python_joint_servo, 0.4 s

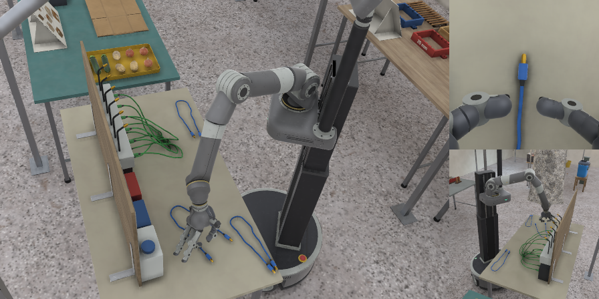R joints -45 65 13 91 22 23 -34, 328 549 863, -21 31 -93, 62 77 12, 26, tips 0 -26 158, 30 124 157, 0 24 160, -30 119 162. Torso joints 944. Base. Camera 231 1498 2454, 5 -68 -73, -98 -17 9
arm.servo_j([-0.783, 1.142, 0.229, 1.587, 0.377, 0.406, -0.593])
arm.gripper.move(0.026)
arm.move_thumb(0.000, -0.026, 0.158)
arm.move_index(0.030, 0.124, 0.157)
arm.move_middle(0.000, 0.024, 0.160)
arm.move_ring(-0.030, 0.119, 0.162)
torso.move(0.944)
base.move(0.000, 0.000, 0.000)

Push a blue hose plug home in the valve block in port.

arm.servo_j([-0.806, 1.181, 0.229, 1.556, 0.387, 0.387, -0.576])
arm.move_ring(-0.030, 0.124, 0.157)
